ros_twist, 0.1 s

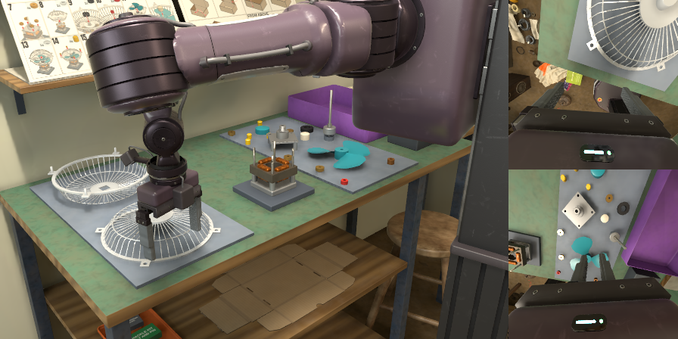R 488 -437 241, 1 1 -100, 7 -100 -1, 22. L 379 298 92, 0 0 -100, 0 -100 0, 110. Base. Camera -218 866 589, 54 -74 -41, -81 -58 -1

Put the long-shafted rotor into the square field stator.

right_twist: {linear: {x: -0.001, y: -0.211, z: -0.059}, angular: {x: 0.01, y: 0.03, z: 0.08}}
right_gripper: {position: 0.022}
left_twist: {linear: {x: 0.000, y: 0.000, z: 0.000}, angular: {x: 0.00, y: 0.00, z: 0.00}}
left_gripper: {position: 0.110}
cmd_vel: {linear: {x: 0.000, y: 0.000}, angular: {z: 0.00}}
